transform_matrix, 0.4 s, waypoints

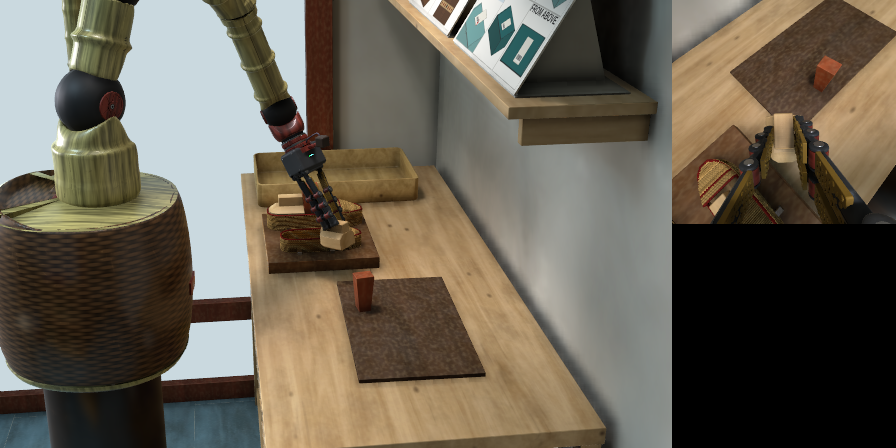R 489 330 160, 44 -32 -84, -60 -80 -1, 25. Camera 461 -1764 1006, 2 92 -38, 100 -2 0
matrix: 0.663 -0.604 0.442 0.489 -0.510 -0.797 -0.325 0.330 0.549 -0.010 -0.836 0.160; gripper: 0.025

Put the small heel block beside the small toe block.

matrix: 0.772 -0.204 0.602 0.441 -0.164 -0.979 -0.122 0.392 0.614 -0.005 -0.789 0.186; gripper: 0.014
